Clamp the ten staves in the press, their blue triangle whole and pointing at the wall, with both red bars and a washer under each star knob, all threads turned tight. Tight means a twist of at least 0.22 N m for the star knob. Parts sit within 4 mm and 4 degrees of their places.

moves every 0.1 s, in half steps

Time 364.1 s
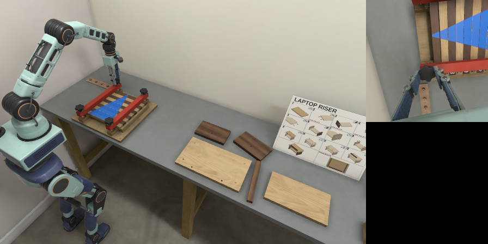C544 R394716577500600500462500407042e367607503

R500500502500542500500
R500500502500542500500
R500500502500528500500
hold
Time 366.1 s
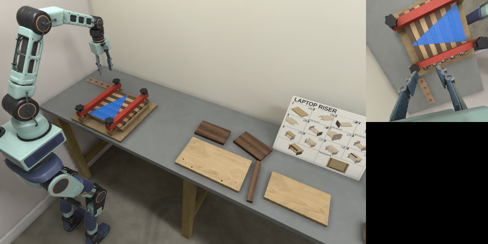C544 R386688562500600501440501420057e355589486

hold
hold
hold
R500500500
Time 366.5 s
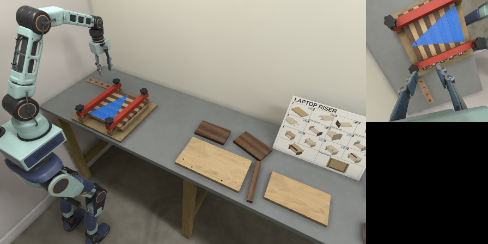C544 R386688562500600500440500420057e355588485

hold
hold
hold
hold
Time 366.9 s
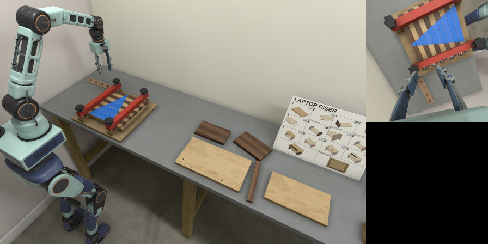C544 R386688562500600500440500420057e355588485

hold
hold
hold
hold
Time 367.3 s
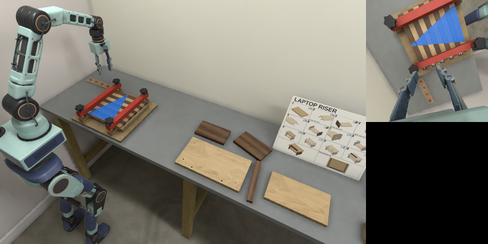C544 R386688562500600500440500420057e355588485

done
